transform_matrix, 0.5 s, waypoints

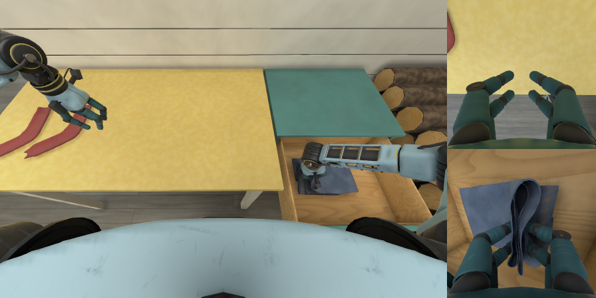R 359 -405 705, 0 -43 -90, 0 90 -43, 6, tips 18 -12 130, 19 10 128, -19 9 129, -19 -13 130. L 435 411 991, 0 0 -100, 0 -100 0, 23, tips 18 20 131, 19 -20 131, -19 -20 131, -19 20 131. Base. Head 0 62. Camera 117 0 1402, 47 0 -88, 0 -100 0
right matrix: -1.000 -0.001 -0.003 0.359 0.000 0.904 -0.427 -0.405 0.003 -0.427 -0.904 0.705; gripper: 0.006; thumb: 0.018 -0.012 0.130; index: 0.019 0.010 0.128; middle: -0.019 0.009 0.129; ring: -0.019 -0.013 0.130
left matrix: 1.000 0.002 0.004 0.435 0.002 -1.000 0.001 0.411 0.004 -0.001 -1.000 0.991; gripper: 0.023; thumb: 0.018 0.020 0.131; index: 0.019 -0.020 0.131; middle: -0.019 -0.020 0.131; ring: -0.019 0.020 0.131
base: 0.000 0.000 0.000
head: -0.001 1.082

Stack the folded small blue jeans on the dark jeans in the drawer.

right matrix: -1.000 0.002 -0.001 0.359 0.002 0.904 -0.427 -0.397 0.000 -0.427 -0.904 0.685; gripper: 0.000; thumb: 0.019 0.015 0.113; index: 0.019 -0.026 0.102; middle: -0.019 -0.026 0.103; ring: -0.019 0.025 0.103
left matrix: 1.000 0.002 0.004 0.435 0.002 -1.000 0.000 0.411 0.004 0.000 -1.000 0.991; thumb: 0.019 0.020 0.132
